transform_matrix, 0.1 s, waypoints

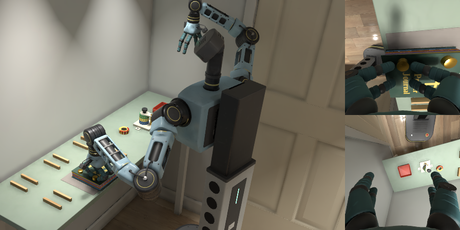R 406 -269 415, 0 0 -100, 0 100 0, 112, tips 19 -66 131, 19 66 131, -19 66 131, -19 -66 131. L 253 425 34, 1 -9 -100, 99 16 0, 26, tips 19 21 109, 19 -21 109, -19 -20 109, -19 20 109. Base. Camera -856 1266 1104, 58 -66 -48, -72 -69 8
right matrix: -1.000 0.001 0.000 0.406 0.001 1.000 -0.001 -0.269 0.000 -0.001 -1.000 0.415; gripper: 0.112; thumb: 0.019 -0.066 0.131; index: 0.019 0.066 0.131; middle: -0.019 0.066 0.131; ring: -0.019 -0.066 0.131
left matrix: -0.157 0.988 0.013 0.253 0.984 0.157 -0.087 0.425 -0.088 -0.001 -0.996 0.034; gripper: 0.026; thumb: 0.019 0.021 0.109; index: 0.019 -0.021 0.109; middle: -0.019 -0.020 0.109; ring: -0.019 0.020 0.109
base: 0.000 0.000 0.000

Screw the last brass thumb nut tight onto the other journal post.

right matrix: -1.000 0.001 0.001 0.406 0.001 1.000 0.000 -0.270 -0.001 0.000 -1.000 0.415
left matrix: -0.936 0.342 0.082 0.268 0.340 0.940 -0.031 0.438 -0.087 -0.002 -0.996 0.034; thumb: 0.019 0.020 0.109
